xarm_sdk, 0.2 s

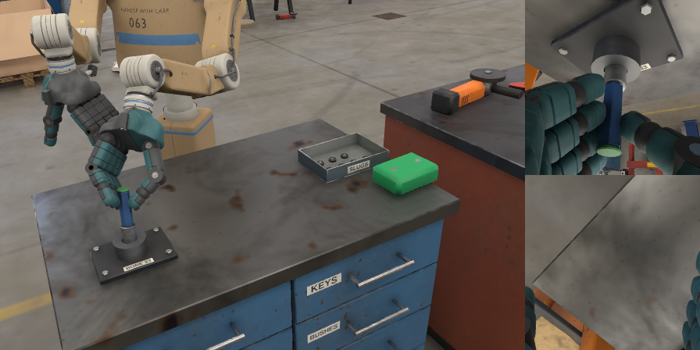R 618 53 1026, 0 0 -100, 0 100 0, 156, tips 0 -96 181, 43 93 184, 14 93 184, -14 93 184, -43 93 184. L 812 294 1013, 65 7 -76, -20 98 -8, 12, tips 0 20 179, 43 -18 183, 14 -18 183, -14 -18 183, -43 -18 183. Camera 1519 835 1514, -82 -29 -49, -30 95 -6
right.set_servo_cartesian([618.5, 53.5, 1026.4, -179.9, -0.1, 179.8])
right.set_gripper_position(850)
right.move_thumb(0.0, -95.8, 180.6)
right.move_index(42.7, 92.9, 183.7)
right.move_middle(14.2, 92.9, 183.7)
right.move_ring(-14.2, 92.9, 183.7)
right.move_little(-42.7, 92.9, 183.7)
left.set_servo_cartesian([811.7, 294.4, 1012.7, -174.1, 40.2, -164.4])
left.set_gripper_position(65)
left.move_thumb(0.0, 20.2, 179.0)
left.move_index(42.7, -17.7, 183.2)
left.move_middle(14.2, -17.7, 183.3)
left.move_ring(-14.2, -17.7, 183.3)
left.move_little(-42.7, -17.6, 183.2)

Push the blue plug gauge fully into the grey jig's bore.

right.set_servo_cartesian([619.1, 53.5, 1026.0, -179.9, -0.2, 179.9])
left.set_servo_cartesian([820.1, 296.5, 1007.6, -174.5, 35.2, -164.6])
left.set_gripper_position(0)
left.move_thumb(0.0, 5.3, 173.6)
left.move_index(42.7, -12.3, 180.9)
left.move_middle(14.2, -10.5, 181.1)
left.move_ring(-14.2, -10.5, 181.0)
left.move_little(-42.7, -12.3, 180.9)
